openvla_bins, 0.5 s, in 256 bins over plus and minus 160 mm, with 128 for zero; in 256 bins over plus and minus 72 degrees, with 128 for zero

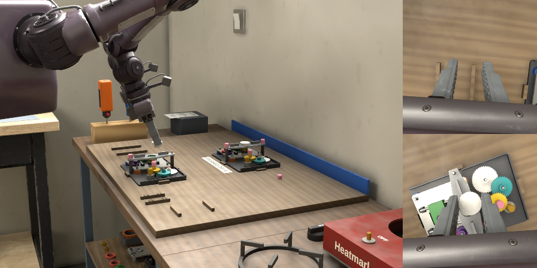R -125 15 1502, 35 90 26, 13 23 -96, 28. L -178 -48 1728, 33 88 34, 37 22 -90, 30. Base. Camera 487, -1 -97 -24

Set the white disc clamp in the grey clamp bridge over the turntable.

116 142 134 128 128 127 0 128 128 128 128 128 128 71 128 128 128
